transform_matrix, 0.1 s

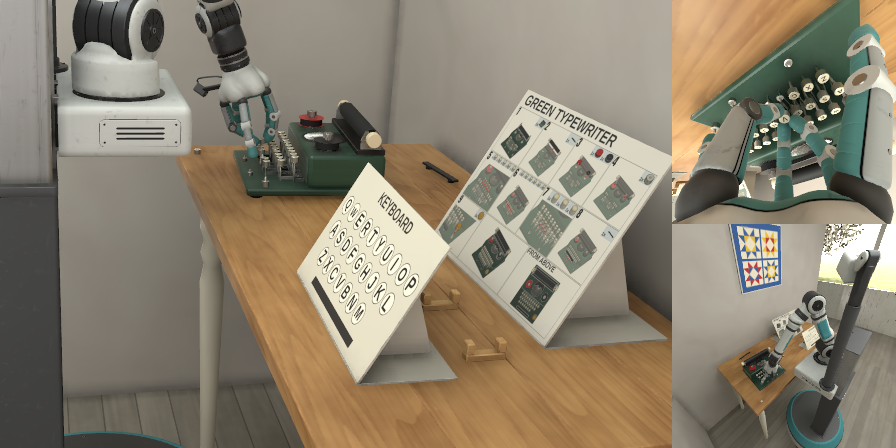R 355 285 82, 36 -3 -93, 93 -3 36, 12, tips 0 -13 146, 98 -31 141, 8 12 146, -8 11 146, -97 -32 140. Base. Camera -42 -1616 580, 27 91 -33, 96 -26 7
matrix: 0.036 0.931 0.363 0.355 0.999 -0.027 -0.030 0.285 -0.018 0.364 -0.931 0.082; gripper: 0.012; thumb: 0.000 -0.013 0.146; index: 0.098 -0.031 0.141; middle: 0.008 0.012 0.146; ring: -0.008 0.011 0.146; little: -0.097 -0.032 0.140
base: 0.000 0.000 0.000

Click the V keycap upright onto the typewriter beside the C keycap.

matrix: 0.037 0.933 0.359 0.354 0.999 -0.029 -0.025 0.285 -0.013 0.360 -0.933 0.066; gripper: 0.000; thumb: 0.000 -0.011 0.145; index: 0.097 -0.031 0.141; middle: 0.006 0.009 0.145; ring: -0.007 0.009 0.145; little: -0.097 -0.032 0.141
